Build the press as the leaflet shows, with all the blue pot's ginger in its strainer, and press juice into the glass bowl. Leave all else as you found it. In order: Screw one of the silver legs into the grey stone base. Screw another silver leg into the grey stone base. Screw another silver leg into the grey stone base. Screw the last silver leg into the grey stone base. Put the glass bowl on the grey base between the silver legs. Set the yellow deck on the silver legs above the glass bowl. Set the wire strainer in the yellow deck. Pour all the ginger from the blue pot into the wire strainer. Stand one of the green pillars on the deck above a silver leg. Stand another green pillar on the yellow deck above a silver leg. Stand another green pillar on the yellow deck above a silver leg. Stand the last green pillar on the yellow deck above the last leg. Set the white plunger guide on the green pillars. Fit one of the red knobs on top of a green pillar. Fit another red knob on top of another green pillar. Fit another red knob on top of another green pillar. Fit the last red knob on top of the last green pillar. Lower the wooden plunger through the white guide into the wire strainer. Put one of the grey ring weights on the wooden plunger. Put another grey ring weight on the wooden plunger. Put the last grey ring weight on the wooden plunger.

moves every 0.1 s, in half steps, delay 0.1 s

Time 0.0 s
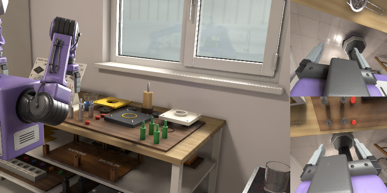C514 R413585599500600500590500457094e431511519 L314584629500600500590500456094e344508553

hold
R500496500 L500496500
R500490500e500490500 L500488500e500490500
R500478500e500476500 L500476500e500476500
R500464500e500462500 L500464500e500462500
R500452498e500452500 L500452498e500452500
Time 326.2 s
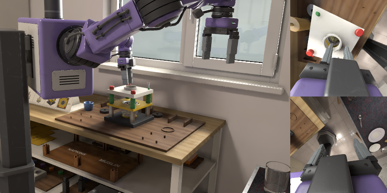C514 R562527484500600500554500416094e510489420 L484576617511599495462499408038e398526640

L440512633504484507500
L444530626504484507500
L446556616504486507500
L451582605502488507500
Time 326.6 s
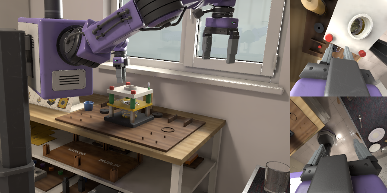C514 R562527484500600500554500416094e510489420 L473581641507600498471500404038e385525640

L456600596502488507500
L460608589503490505500
L461612585503490505500e501532496
L461612583503490505500
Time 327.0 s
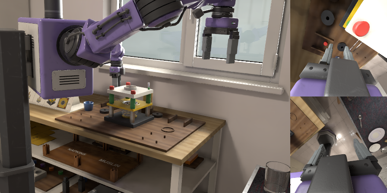C514 R562527484500600500554500416094e510489420 L466598657503600498477499403038e384528639

L462610581503490505500
L466598572503490505500
L474578557
L483554539
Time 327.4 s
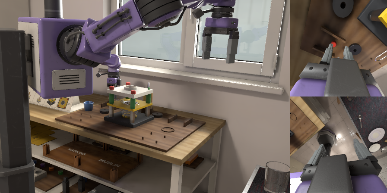C514 R562527484500600500554500416094e510489420 L460615669500600499483499402038e387533639

L492530521502498501500
hold
L499502502
hold
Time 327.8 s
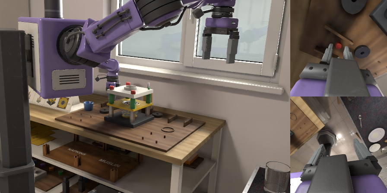C514 R562527484500600500554500416094e510489420 L459618672500600500484500401038e388534639

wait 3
L500512500500498500500
L500526500
L500538500
L500538500
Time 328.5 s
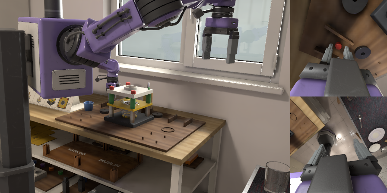C514 R562527484500600500554500416094e510489420 L459621672500600500484500401038e389536638

L500526500
hold
hold
L500500500501500498462
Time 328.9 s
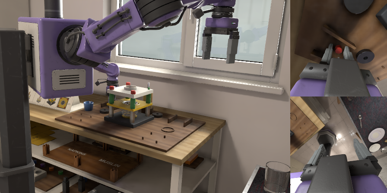C514 R562527484500600500554500416094e510489420 L459625672500600500484500401038e390537638

L500500500
hold
hold
hold
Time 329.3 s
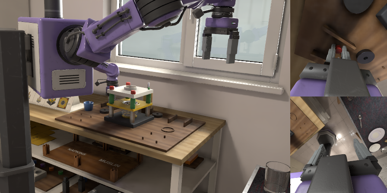C514 R562527484500600500554500416094e510489420 L459625672501600500484500401023e390537638

hold
L500480500
L503456497e487490503
L516426486500504500500e486480505
L531408471499506502500e495476505
L544392460500510500500e499476504
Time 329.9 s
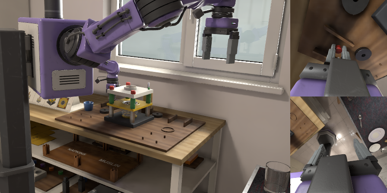C514 R562528484500600500554500416094e510489420 L460619671501600500484500401023e388535639

L552388452500512500500
L555386450500512500500
L557384449499512502500
L557384449499512502500
